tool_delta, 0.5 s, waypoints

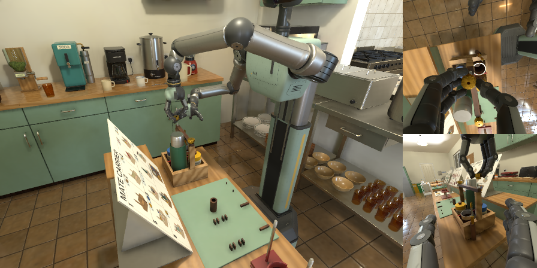R -75 494 1083, -8 3 -100, -100 1 8, 126, tips 0 -75 145, 23 74 147, 0 74 147, -23 74 147. L -118 417 942, 1 100 0, 98 -2 19, 23, tips 0 19 145, 23 -12 145, 0 -22 148, -23 -12 145. Base. Camera 682, 0 48 88, 100 0 0

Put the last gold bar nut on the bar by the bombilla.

R500500500 L499501501500500500485t500492497i500500500m500514495r500500500 B500500500
